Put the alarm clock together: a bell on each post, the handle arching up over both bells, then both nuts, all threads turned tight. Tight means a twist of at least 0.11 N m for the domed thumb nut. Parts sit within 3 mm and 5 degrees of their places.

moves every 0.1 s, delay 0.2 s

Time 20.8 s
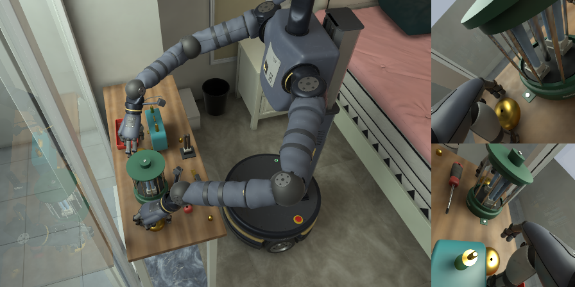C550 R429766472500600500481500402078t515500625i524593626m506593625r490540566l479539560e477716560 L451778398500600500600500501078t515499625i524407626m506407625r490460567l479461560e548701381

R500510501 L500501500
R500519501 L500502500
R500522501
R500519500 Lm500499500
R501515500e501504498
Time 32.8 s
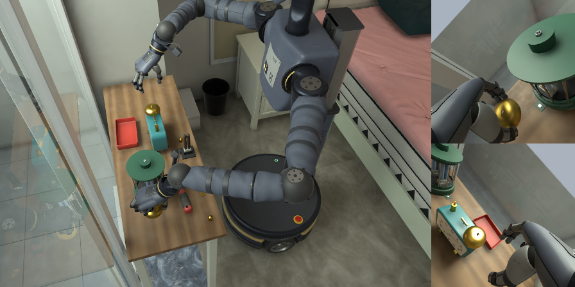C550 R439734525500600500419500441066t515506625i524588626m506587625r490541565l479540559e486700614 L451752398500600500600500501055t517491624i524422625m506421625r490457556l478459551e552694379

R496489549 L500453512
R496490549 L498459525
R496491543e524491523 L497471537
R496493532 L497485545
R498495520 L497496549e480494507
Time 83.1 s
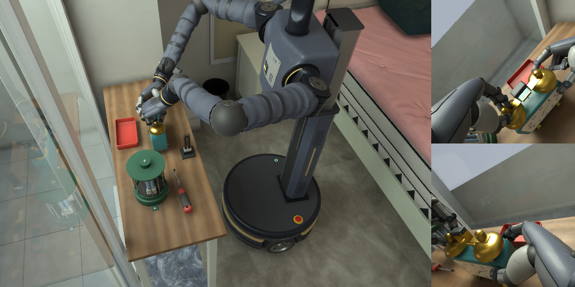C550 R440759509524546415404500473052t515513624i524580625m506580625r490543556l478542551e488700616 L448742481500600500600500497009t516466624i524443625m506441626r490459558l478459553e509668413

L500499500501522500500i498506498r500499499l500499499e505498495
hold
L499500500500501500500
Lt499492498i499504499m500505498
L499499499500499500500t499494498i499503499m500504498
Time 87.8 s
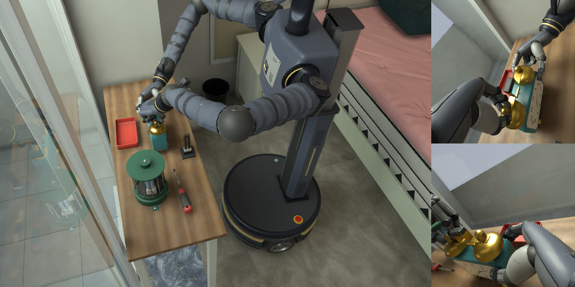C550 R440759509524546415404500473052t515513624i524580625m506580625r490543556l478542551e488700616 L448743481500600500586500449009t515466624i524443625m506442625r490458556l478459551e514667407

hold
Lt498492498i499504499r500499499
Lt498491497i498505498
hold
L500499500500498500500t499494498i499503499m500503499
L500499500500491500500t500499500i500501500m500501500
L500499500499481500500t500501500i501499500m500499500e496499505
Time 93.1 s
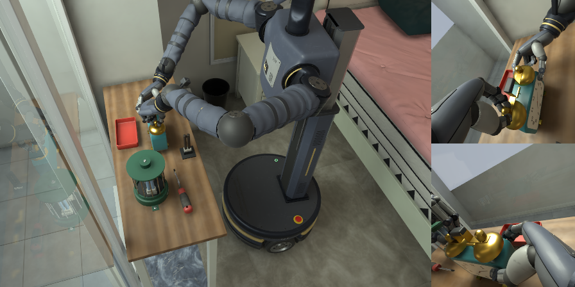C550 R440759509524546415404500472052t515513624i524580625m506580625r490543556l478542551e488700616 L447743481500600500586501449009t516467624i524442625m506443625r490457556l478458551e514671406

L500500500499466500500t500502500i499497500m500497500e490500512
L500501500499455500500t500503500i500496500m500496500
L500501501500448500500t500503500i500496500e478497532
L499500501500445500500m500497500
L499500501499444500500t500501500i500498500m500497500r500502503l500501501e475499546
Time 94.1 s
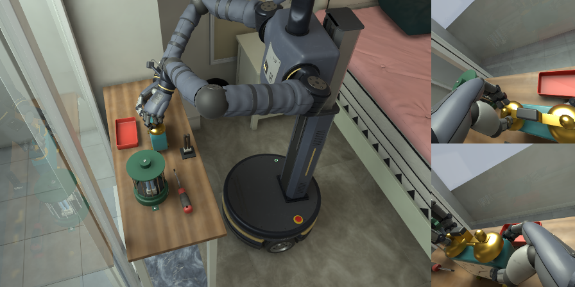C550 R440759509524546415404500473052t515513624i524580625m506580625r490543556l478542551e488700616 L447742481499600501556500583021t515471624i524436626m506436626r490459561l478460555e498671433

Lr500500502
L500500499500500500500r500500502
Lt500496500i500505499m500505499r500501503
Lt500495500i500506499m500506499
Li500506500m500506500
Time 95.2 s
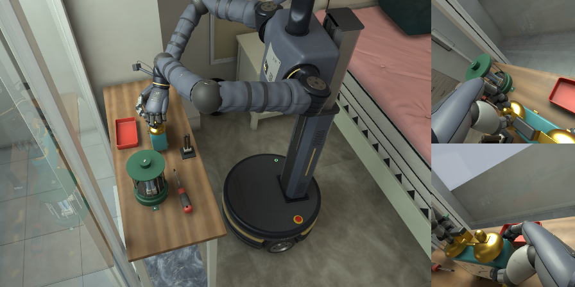C550 R440759509524546415404500473052t515513624i524580626m506580625r490543556l478542551e488700616 L447742481500600500529500596012t515468625i524442626m507441626r490460566l479461559e496673440

L500501500500520500500i499504499m500505498r500500497e505493487
L500500500500538500500t500492498m500505498r500500497l500500498
L500500499500547500500l500500498e515488465
L500500499500549500500t499491498i499504498r500500497l500500498
L500500500500549500500t499489497m500505498r500500497l501499498
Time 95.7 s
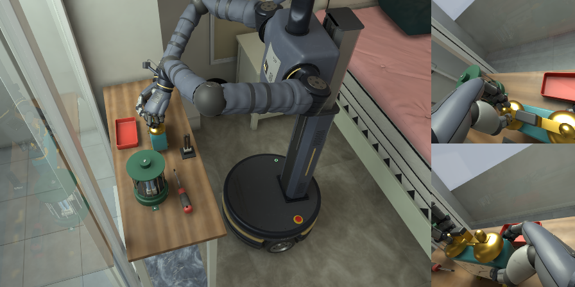C550 R440759509524546415404500473052t515513624i524580626m506580625r490543556l478542551e488700616 L447743481500600500562500578010t516467624i524443626m506442625r490460562l479461556e498671434

L500500499501548500500i499505498l501499498e522500459
L500500499501548500500r500499498l500499498
L500500499500548500500e521503468
L500500499501544500500
L500500499501540500500r499499499l500499499e514498483
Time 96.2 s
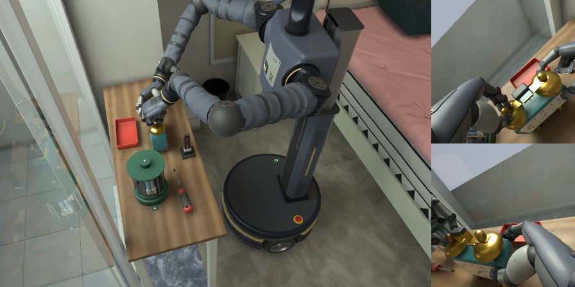C550 R440759509524546415404500473052t515513624i524580626m506580625r490543556l478542551e488700616 L447743481500600499600500499009t516466624i524443625m506442625r490460558l479460552e508670414

L499500499501531501500
L499499499501515501500
Lt498490497r500499499
hold
hold
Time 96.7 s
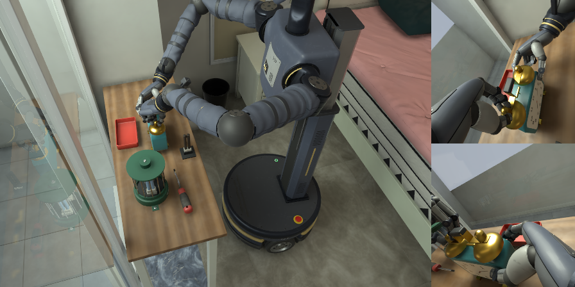C550 R440759509524546415404500473052t515513624i524580626m506580625r490543556l478542551e488700616 L448743481499600500586500449009t516466624i524442625m506442625r490459557l478459552e514670406

hold
L499500499500493500500t498492497i499504498m500505498r500499499
L499501499500483499500t499497499i500502499m500502499
L500500500500469499500t500501500i500499500m500499500r500501500
L500500500500457500500t500502500i500498500m500498500r500501500
L499500500500450500500t501503500i500497500m500497500
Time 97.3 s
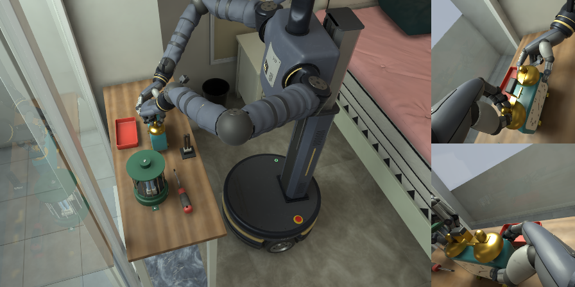C550 R440759509524546415404500473052t515513624i524580626m506580625r490543556l478542551e488700616 L448743481500600500594500465010t516467624i524442625m506441625r490458556l478459551e513670407

Rt499530493m500484495 L499501500500446500500t500504500i500496500m500496500e476496539
L499501501499444500500
L500500502499444499500t500502500i500497500r500500501e476502548
L500500502500444499500t499500500m500499500r500501504l501502503
L500501501500444499500r500501503l501502506e482511543
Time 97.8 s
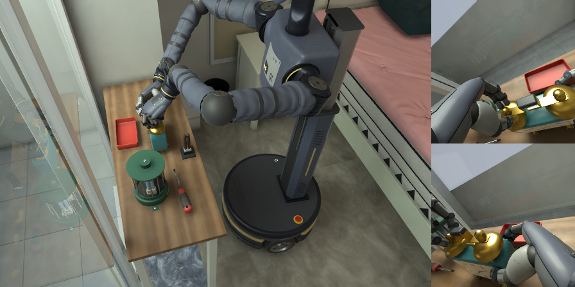C550 R440759509524546415404500473052t515513624i524580626m507580625r490543556l478542551e488700616 L447743480499600500582500557020t516471624i524437625m506436626r490459556l478459551e503669423

L501501501500460499500r500501506l500501504
L501501501499483499500l500501502
Ll500500502
Lr500500502
L500500500501500500500t500498500i500501500m500502500r500500503l500500503
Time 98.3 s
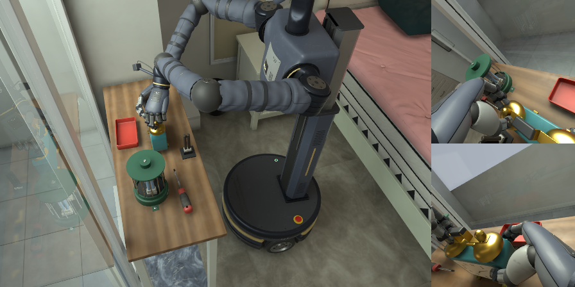C550 R440759509524546415404500473052t515513624i524580626m507580625r490543556l478542551e488700616 L447742481500600500529500596020t515471624i524436625m506436626r490460563l479461556e496673440

Lt500495500i500504500m500506500
hold
Lt500495500i499504500m500506499
Lt500501500i499505500
Lm500501499
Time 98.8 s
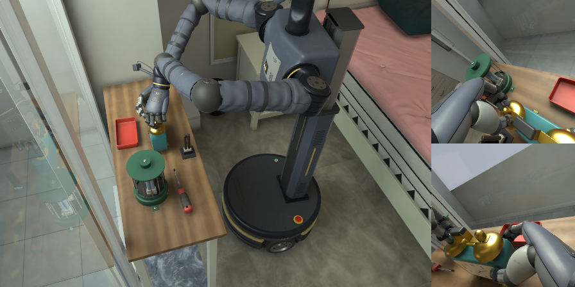C550 R440759509524546415404500473052t515513624i524580626m507580625r490543556l478542551e488700616 L447742481500600500529500596014t515468625i524439625m506440626r490460566l478461559e496673440

Li500503500
L500501501t500492498i500500499m500503499
Lt501488497i499503498m500505498r500500497l501500498
Lt501491498i499502499
Lt501492498i499504499r500500497l501500497
L499500500500514500500m499505498r500500497l501500497
L499500500500534500500r500500497
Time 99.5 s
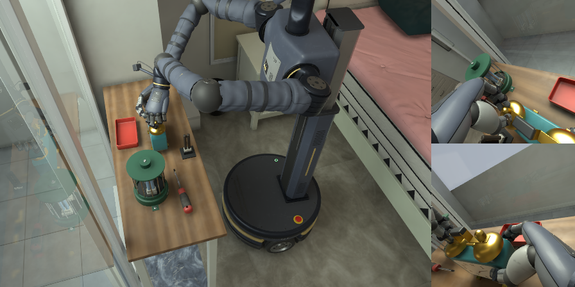C550 R440759509524546415404500473052t515513624i524580626m507580625r490543556l478542551e488700616 L447743481500600500529500596010t515467624i523442625m507441625r490460564l479461558e496673440

L500500500500546500500t500491498r500500497l500500498e514488467
L501500499500548500500m500505498r500500497l500500498
L500500499500548500500t500489497i499504498m500505498l500500498
L500500500500548500500i499505498m500506498r500499498l500499498e521498460
L500500499501549500500t500489496
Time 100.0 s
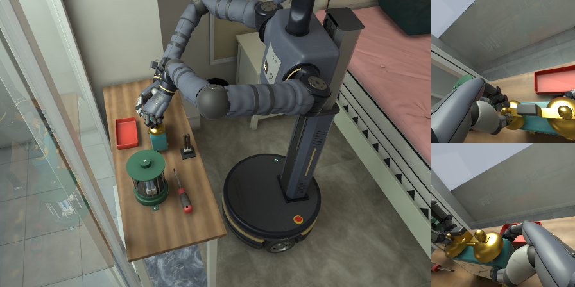C550 R440759509524546415404500473052t515513624i524580626m507580625r490543556l478542551e488700616 L447743481500600500578500563010t516466625i523442625m506442625r490460560l479461554e501669428

L500500499501549500500r499499498l500499499e522502466
L500500499501545501500m500506497r499499499l500499499
Rt500530494i499486498m499484496 L500500499501539501500e514499483
L500500499500534500500
L499499499500521500500t499490497r500499499l500499499
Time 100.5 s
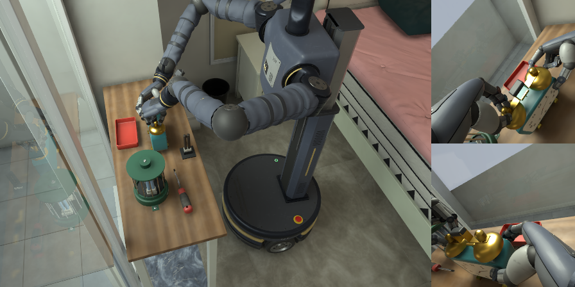C550 R440759509524546415404500473052t515513624i524580626m507580625r490543556l478542551e488700616 L448743481500600500599500486009t516466624i523442625m506442625r490459557l479460552e511670409

hold
hold
hold
L500500500500492499500t499495499i500503499m500503499
L500500500500482499500t500499500i500499500m500500501
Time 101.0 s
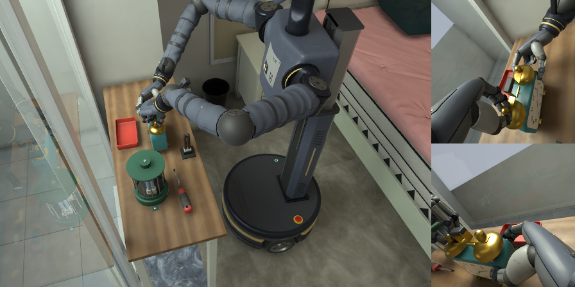C550 R440759509524546415404500473052t515513624i524580626m507580625r490543556l478542551e488700616 L448743481499600500586500449009t516466624i523442625m506442625r490458556l478458551e514670406

L500500500500469500500t500502500i500498500m500499500
L500500500500458500500t501503500i500497500m500497500
L499500501500450500500t501504500i500497500m500496499
L499500501500446500500e476498538
L499500501500444500500t500501500i500498500m500497500r500501502l500501501
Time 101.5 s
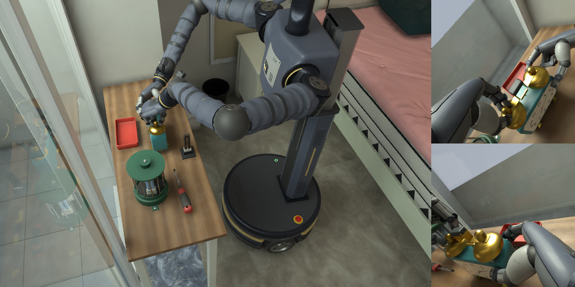C550 R440759509524546415404500473052t515513624i524580626m507580625r490543556l478542551e488700616 L448743480500600500599500489014t515468624i524439625m506440626r490458556l478458551e510669411

L500500501499443500500t499500500m500498500r500501504l500502504e476502547
L500501501499443499500i500499500r500501503l501503504
L500501501499444499500i500499500r500501506l501501505e482511544
L501501501499460499500
L501500501500483499500r500500504l500500503
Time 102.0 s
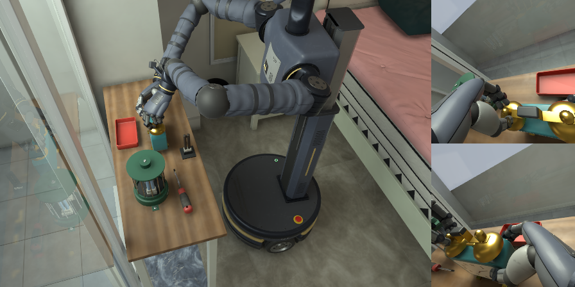C550 R440759509524546415404500473052t515513624i524580626m507580625r490543556l478542551e488700616 L447742481499600501561500579020t515471624i524437625m506436625r490459559l478460554e499670432

Lr500500502
Lr500500502l500500502
Lt500498500i500501500m500501500r500500502
Lt500495500i500504500m500505500l501500501
hold
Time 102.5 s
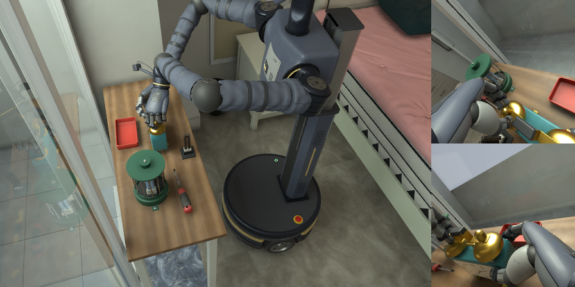C550 R440759509524546415404500473052t516513624i524580626m507580625r490543556l478542551e488700616 L447742481500600500529500596020t515471624i524436625m506436625r490460565l478461558e496672440

Lt500495500i500504500m500505500
Lt500501500i500504500m500505500
Li500504501m501500500
Li500505500m500500499
Lt500497499i500501499m500502499
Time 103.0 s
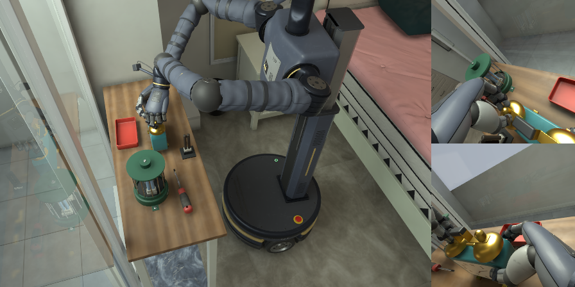C550 R440759509524546415404500473052t516513624i524580626m507580625r490543556l478542551e488700616 L447743481500600500529500596012t515467625i524440625m506440626r490460566l479461559e496672440

Lt500492498i499502498m500505498r500500499
Lt500489497i499503498m500506498r500500497l500500497
L500500501
L500500500500514500500t501491498r500500497
L500500500500534500500r500500497l501499498
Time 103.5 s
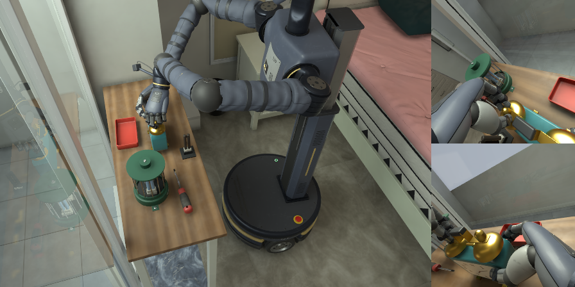C550 R440759509524546415404500473052t516513624i524580626m507580625r490543556l478542551e488700616 L447743481500600500529500596010t515467624i524443625m507442625r490460565l479461559e496672440

L500500500500546500500t500492498l501499498e514488467
L500500500500548501500i499504499r500500497l501499498
L500500500500548501500t500490497m499506498r500500497l500500498e519494461
L500500500500548500500t500489497i499505499l500500498
L500500500500549500500t500490497i499504499r500499497l500500498e522501462
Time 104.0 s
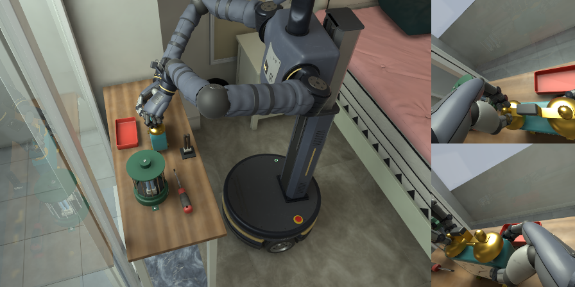C550 R440759509524546415404500473052t516513624i524580626m507580625r490543556l478542551e488700616 L447743481500600500578500563010t516467624i524443625m507442625r490460561l479460555e501669428

L500500499501548500500t499489497l500499498
L500500499501545500500i499505498m500506497
L500500499501540500500r499499499e514498483
L500500499500534500500l500499499
L500500499500520500500r500499499
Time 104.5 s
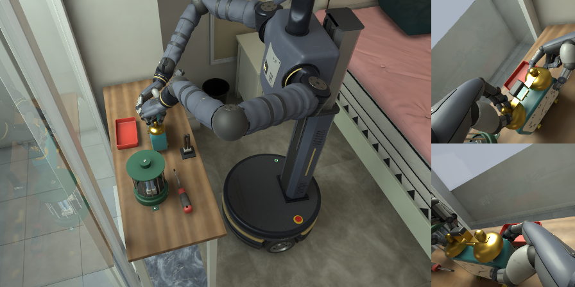C550 R440759509524546415404500473052t516513624i524580626m507580625r490543556l478542551e488700616 L447743481500600500598500479009t516466624i524442625m506442625r490459557l479459552e511670409

L499500499501507500500
Lt498491497i499504498r500498499
Lt498493498i499503499m500504498
L500500500500498499500t499494498r500499500
L500500500500492499500t500498500i500501500m500501500r500501500
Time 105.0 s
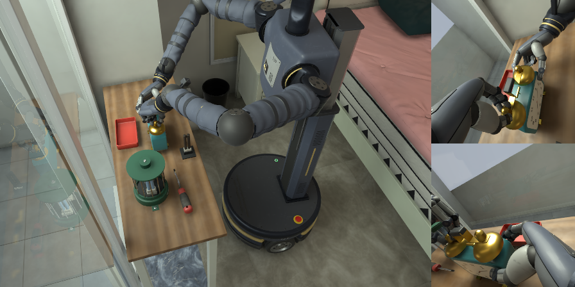C550 R440759509524546415404500473052t516513624i524580626m507580625r490543556l478542551e488700616 L447743481499600500586501449009t516466624i524443625m506442625r490458556l478458551e514669406

L500500500500484500500t500501500i500499500m500499500
L500500500499470500500t500502500i500498500m500498500r500501500
L500501500499457500500t500503500i500497500m500497500
L499500500500450500500t500504500i500496500m500496500
L499500501500446500500i500496500m500496500r500501502l500502504e476497539
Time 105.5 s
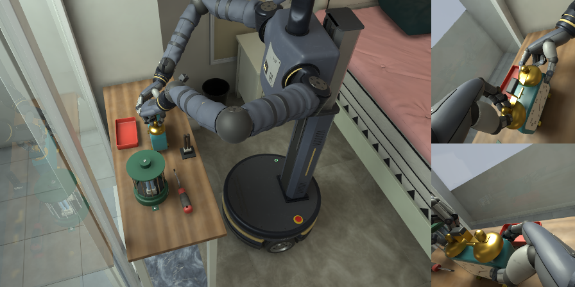C550 R440759509524546415404500473052t516513624i524580626m507580625r490543556l478542551e488700616 L448743481500600500594500465012t516468625i524441625m506441626r490458556l478458551e512668409

L500500501500444500500t500501500r500501506l500501503
L500500502499443500500l501502506e477502546
L500501501499443499500l500501503
L500500501500444499500r500500502l500500503e482511543
L500500501500460499500r500500502l500500502
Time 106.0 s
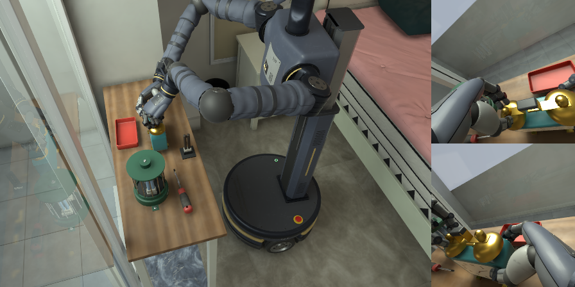C550 R440759509524546415404500473052t516513624i524580626m507580625r490543556l478542551e488700616 L447743481499600501576500565021t515471625i524436626m506436625r490459561l478460554e501668428

L501501501499483499500
L501501500r500500502
L501500499500500500500r500500502l500500501
L500500500
Lt499497500i500502500m501502500r500500502l501501501
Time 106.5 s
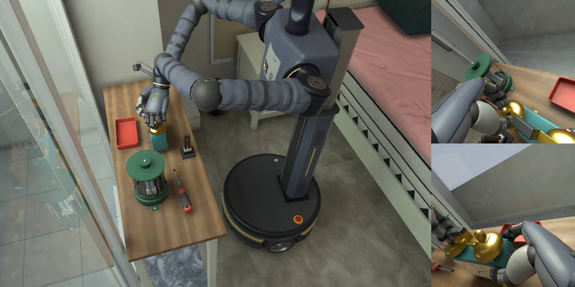C550 R440759509524546415404500473052t516513624i524580626m507580625r490543556l478542551e488700616 L447743481500600500529500596020t516471625i524435626m506436625r490459564l478460558e496672440

Lt499494500i500506500m501505500
Lt500494500
Lt500494500i500506500m500505500
Lt500499500i500506500m500501500
Lt500497499i499503499m500502499
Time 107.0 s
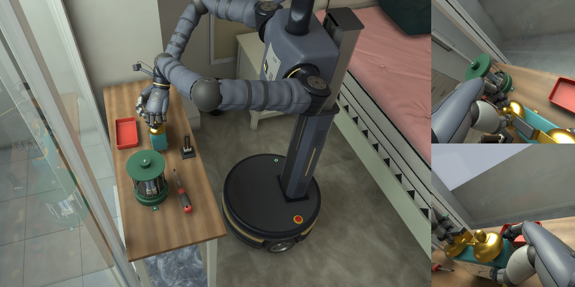C550 R440759509524546415404500473052t516513624i524580626m507580625r490543556l478542551e488700616 L447743481500600500529500596013t515467625i524440626m507439626r490459566l479461559e496672440

Lt501492497m499503498r500500499
Lt501488496i499503498m499505498r500500497l500500498
hold
L500500499500514500500t501490497r500500497l501500497
L500500499500534500500r500500497e509490477
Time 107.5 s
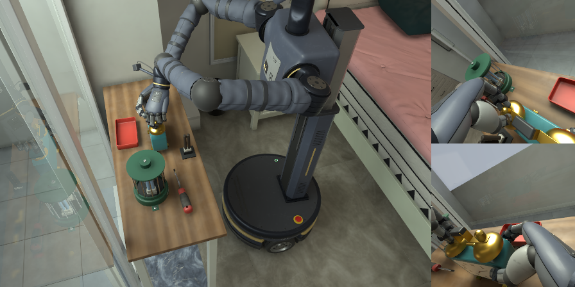C550 R440759509524546415404500473052t516513624i524580626m507580625r490543556l478542551e488700616 L447743481500600500529500596010t515466625i524442625m506441625r490459565l479461559e496672440

L500499499500545500500l501499497
L500500499500548500500t500489497i498505499m500505498r500500497
L500500499501549500500t499488496i498505498l500500498e519494461
L500499499501549500500t499487496i498506498r499500497l500500498
L500500499500549500500i499506498l500500498
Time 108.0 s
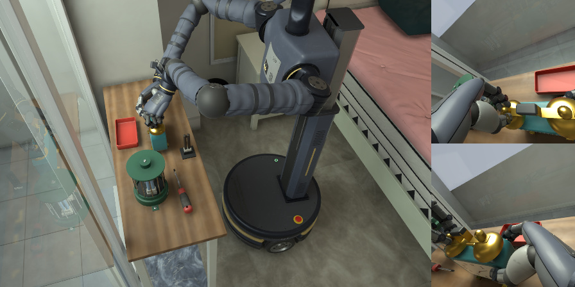C550 R440759509524546415404500473052t516513624i524580626m507580625r490543556l478542551e488700616 L447743481500600500577500563009t516466625i524442625m506441625r491460561l480460555e501669428

L500500499500549501500r500499497e522504465
L500499499501546501500r500499498l500499499
L500499499501540500500e515497482
L499500499501534500500
L499499500501521500500t498488496m500506497r500499499l500499499
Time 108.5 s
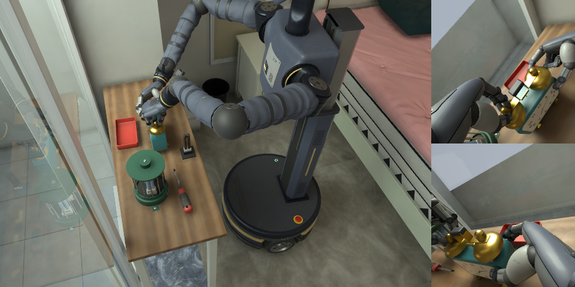C550 R440759509524546415404500473052t516513624i524580626m507580625r490543556l478542551e488700616 L448743481500600499599500487008t516465624i524442626m506441625r490459558l479460552e511669410

L499499500501508500500
Lt498490497i499506498m500505498r500499499l500499499
Lt498492497i499505498m500504498r499499500
hold
hold
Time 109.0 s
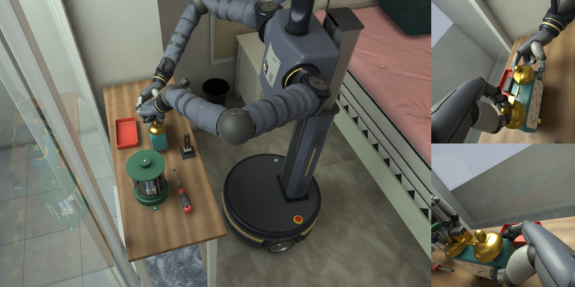C550 R440759509524546415404500473052t516513624i524580626m507580625r490543556l478542551e488700616 L448743481500600500586500449009t515465624i524442626m506441625r490458556l478459551e514669406

Lt499491498i499504499
L499498499
hold
hold
L500499500
hold
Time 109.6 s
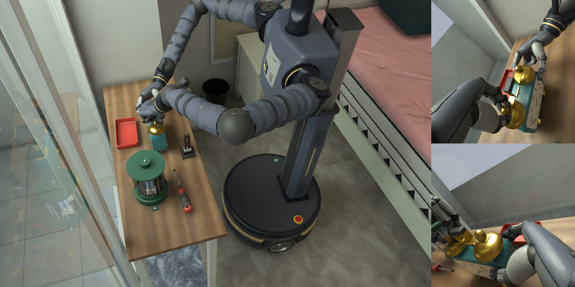C550 R439759509524546415404500473052t516513624i524580626m507580625r490543556l478542551e488700616 L447743481500600500586500449009t515465625i524442626m506441625r490457556l478458551e514669406

L500499500500496500500t499496499i499502499m500502499
L500499500500489500500t500501500i500501500m500501500e498493505
L500500500499477500500t500501500i500498500m500499500e494497508
L500499501499463500500t500503500i500497500m500497500
L499500501500453500500t500503500i500496500m500496500
L499500501500447500500t501505500i500494500m500495500r500501502l500501501e478496534
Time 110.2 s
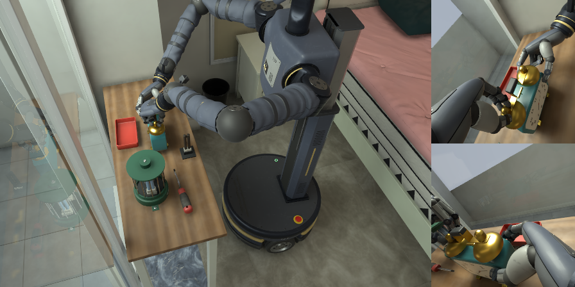C550 R440759509524546415404500473052t516513624i524580626m507580625r490543556l478542551e488700616 L447743481500600500594500465012t514467625i524441626m506440626r490457556l478458551e513668408

L500501501500445500500i500496500m500498500r500501504l501503503
L500501501499444500500t501501500l501502505e476499547
L500501501499443499500i499500500r500501506
L500500501499443499500l500500502e481508545
L501501501500451499500r500501505l500499503
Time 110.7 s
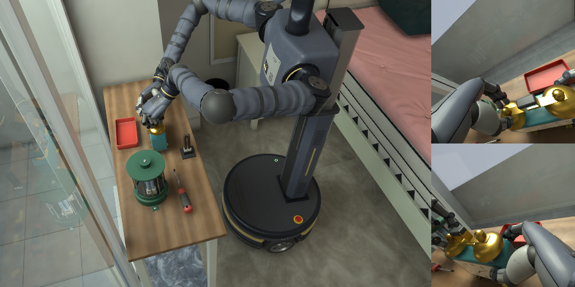C550 R439759509524546415404500473052t516513624i524580626m507580625r490543556l478542551e488700616 L447743481499600501582500557022t515472625i524435626m506435625r490459560l479461554e502667426

L501501501500472499500r500500502
L501501500500490499500r500500502
Ll500500501
hold
hold
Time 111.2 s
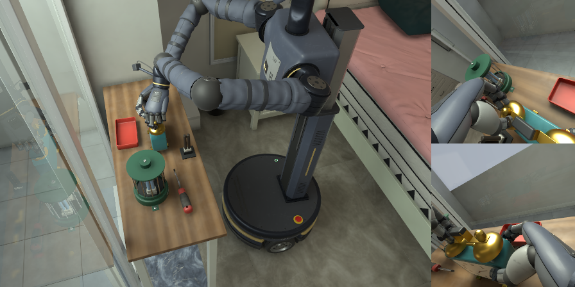C550 R439759509524546415404500473052t516513624i524580626m507580625r490543556l478542551e488700616 L447742481500600500529500596021t515471625i523435626m506436625r490460565l478460558e496671440

Ll501501501
L500501500
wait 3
Lt500493500i500506500m500505500
hold
Lt500493500i500507500m500505500
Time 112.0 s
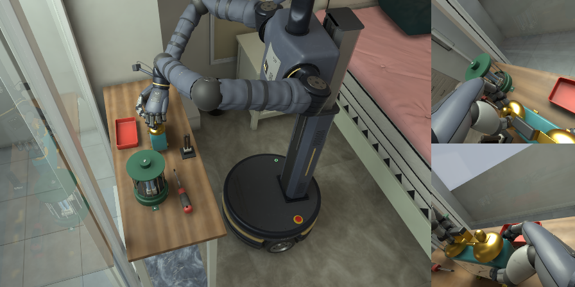C550 R439759509524546415404500473052t516513624i524580626m507580625r490543556l478542551e488700616 L447743481500600500529500596021t515471625i523435626m506436625r490460566l479461559e496672440

Lt500498499i500507499m500505500
Lt500495498i500503499m500501499
Lt500491497i499504498m500503498r500500499
Rt499530493m499485497 Lt501486496i499504498m500504498r500500497l500500498
Lt501484495i499506498m500505498l501500497
L500500500500506500500r500500497
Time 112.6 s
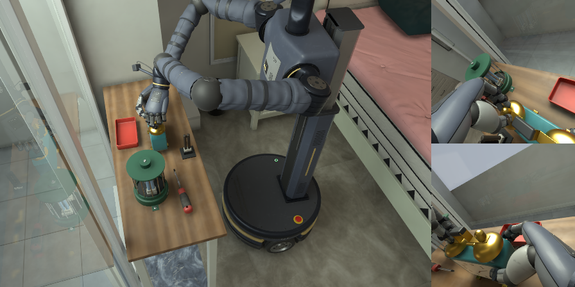C550 R439759509524546415404500473052t516513624i524580626m507580625r490543556l478542551e488700616 L447743481500600500529500596011t515467625i524442626m506441625r490460566l479461559e496672440

L500500499500524500500t502486496r500500497l501499497
L500499499500541500500m500506497e512487472
L500499499500548500500r500500497l500500498
L500500499500549500500m500505498r500500497l500500498e518492462
L500500499500549501500
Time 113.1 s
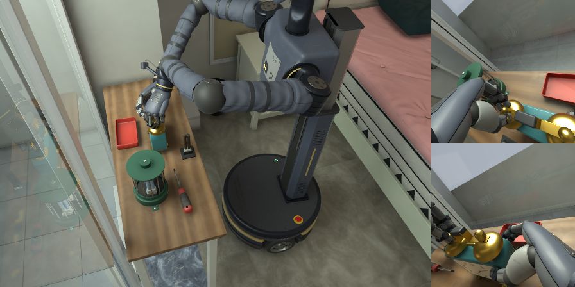C550 R440759509524546415404500473052t516513624i524580626m506580625r490543556l478542551e488701616 L447743481500600500558500582009t516465625i524442626m506441625r490460561l479460555e498669434

L500499500501549501500t499486496r500499497l500499498e522500459
L500500500501549500500
L500500499500547500500e520504469
L500500500500543500500r500499499l500499499
L499500500501539500500e512497486
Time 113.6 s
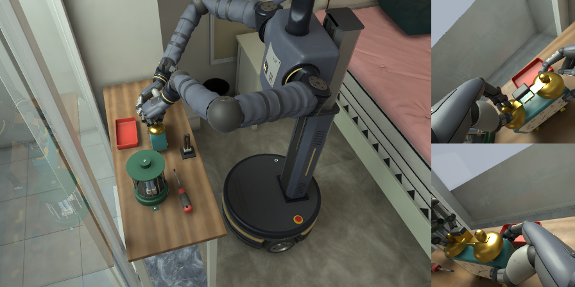C550 R439759509524546415404500473052t516513624i524580626m506580625r490543556l478542551e488701616 L447743481500600500600500505008t517465625i524442626m506441625r490459558l478460552e508668414

L499500500501529500500
L499499500501513501500t499487496i498507498r500499499
hold
hold
L499500500500500500500
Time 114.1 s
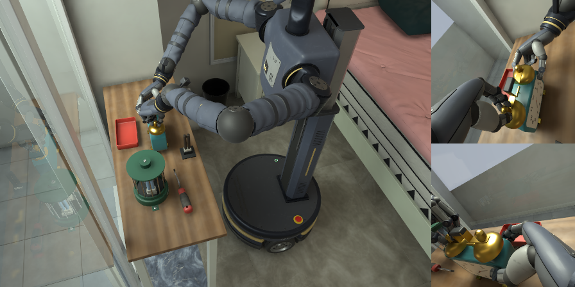C550 R439759509524546415404500473052t516513624i524580626m506580625r490543556l478542551e488700616 L448743481500600500586500449008t516464625i524442626m506441625r490458557l478459551e514668407

hold
L500500500500496500500t499494498i499504499m500503499
L500500500500489500500t500499500i500499500m500500501
L499500500500477499500t500502500i500498500m500498500
L499500500500464499500t500502500i500497500m500497500
L499500501499455500500t500503500i500496500m500496499
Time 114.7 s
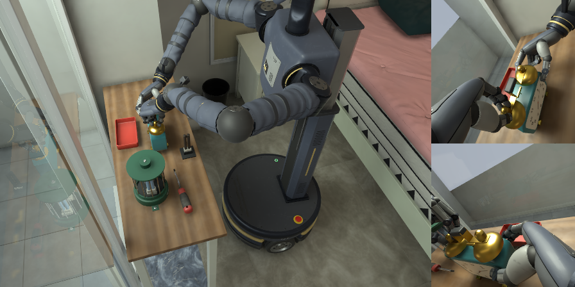C550 R439759509524546415404500473052t516513624i524580626m506580625r490543556l478542551e488700616 L447743481500600500591500460011t516466625i524441626m506440626r490458556l478459551e513668407

L500500501499449500500t500506499i499495499m500495499r500501502l500501501
L500501501500445500500i500497500m500498500r500503503l500501504e476498541
L499501501500444500500t500502499r500502506l500501503
L499500501499444500500t499500500l501501506e478504547
L500501501499444499500i500501499r500500503l501501504
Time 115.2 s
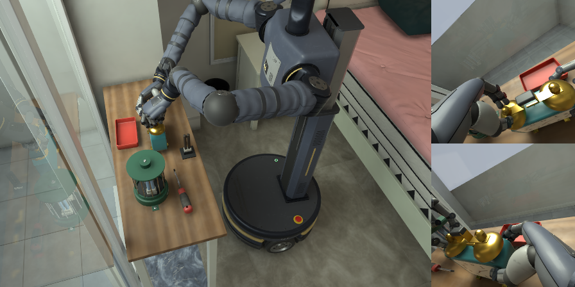C550 R439759509524546415404500473052t516513624i524580626m506580625r490543556l478542551e488700616 L447743481500600501589500546022t516472624i524435626m506435625r490460559l478460553e505667421

L501500501499449499500r500500502l501501504
L501501501499469499500t500499500r500500502l500500502
L501501501500489499500r500500502e497501510
Lr500500502l500500501
hold
